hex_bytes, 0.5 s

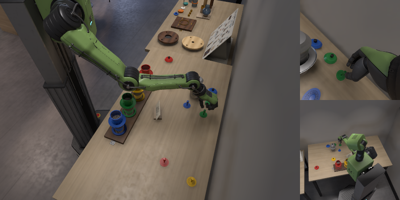R 296 826 636, 0 100 0, 99 0 -13, 20, tips 15 30 124, 24 65 126, 7 65 125, -10 40 66. Base. Camera 900, 0 77 64, 100 0 0

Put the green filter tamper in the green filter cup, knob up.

7FC7FA9448018057EEE3C7FF8317FF8007AC8038007B9800800800800800800800
